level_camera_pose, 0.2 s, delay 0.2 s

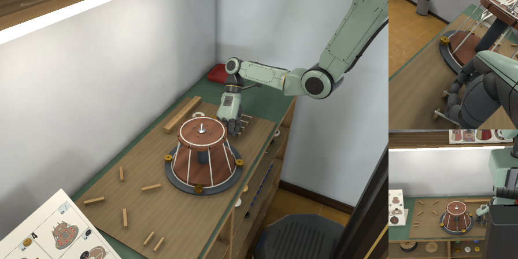R 128 759 887, 16 98 -9, -51 0 -86, 0, tips 22 46 128, 26 62 130, 8 53 78, -14 50 70. Base. Camera 779, -3 63 77, 100 5 0
R532690472516598491449500414000t500500500i500500500m500500500r500500500 B500500500

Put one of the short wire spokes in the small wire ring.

R532688472516598491449500414000t500504498i500496498m500500498r500501498
